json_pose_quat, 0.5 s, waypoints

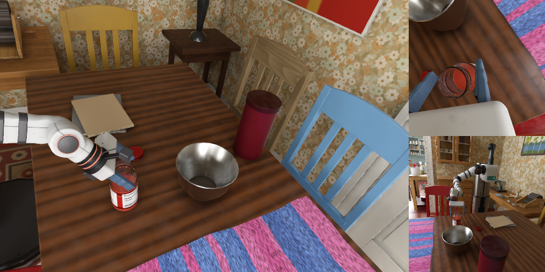R 433 -515 136, 59 -17 -79, -29 -96 -1, 96. Camera 314 -978 719, 45 63 -63, 87 -47 15
{"arm": {"position": [0.433, -0.515, 0.136], "rotation": [0.045, 0.935, -0.139, 0.322], "gripper": 0.096}}

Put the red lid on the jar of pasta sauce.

{"arm": {"position": [0.474, -0.448, 0.183], "rotation": [0.045, 0.947, -0.189, 0.254]}}
